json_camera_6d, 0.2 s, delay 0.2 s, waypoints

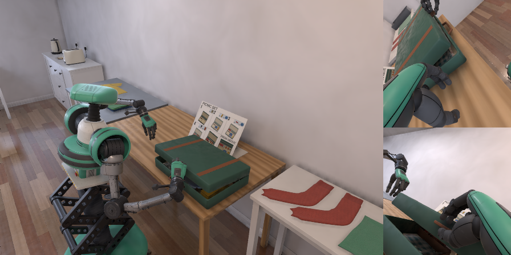R -87 207 1384, -5 3 100, 9 -100 4, 14, tips 15 32 125, 23 60 125, 6 61 125, -10 40 66, -22 39 60. L -280 56 1702, 5 87 49, -63 -35 69, 49, tips 15 -15 124, 24 -79 125, 6 -79 125, -10 -41 66, -22 -39 60. Base. Camera 973, -1 -88 -47
{"right": {"position": [-0.087, 0.207, 1.384], "rotation": [-0.995, -0.087, -0.051, 0.085, -0.996, 0.038], "gripper": 0.014, "thumb": [0.015, 0.032, 0.125], "index": [0.023, 0.060, 0.125], "middle": [0.006, 0.061, 0.125], "ring": [-0.010, 0.040, 0.066], "little": [-0.022, 0.039, 0.060]}, "left": {"position": [-0.280, 0.056, 1.702], "rotation": [-0.776, 0.343, -0.530, -0.629, -0.352, 0.693], "gripper": 0.049, "thumb": [0.015, -0.015, 0.124], "index": [0.024, -0.079, 0.125], "middle": [0.006, -0.079, 0.125], "ring": [-0.010, -0.041, 0.066], "little": [-0.022, -0.039, 0.060]}, "base": [0.000, 0.000, 0.000]}

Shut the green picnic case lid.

{"right": {"position": [-0.091, 0.245, 1.400], "rotation": [-1.000, 0.006, -0.017, -0.007, -0.999, 0.037], "gripper": 0.011, "thumb": [0.015, 0.035, 0.124], "index": [0.023, 0.060, 0.125], "middle": [0.006, 0.061, 0.126], "ring": [-0.010, 0.040, 0.065], "little": [-0.022, 0.039, 0.059]}, "left": {"position": [-0.280, 0.056, 1.701], "rotation": [-0.779, 0.339, -0.528, -0.626, -0.360, 0.692], "gripper": 0.049, "thumb": [0.015, -0.015, 0.124], "index": [0.024, -0.079, 0.125], "middle": [0.006, -0.079, 0.125], "ring": [-0.010, -0.040, 0.066], "little": [-0.021, -0.039, 0.060]}, "base": [0.000, 0.000, 0.000]}
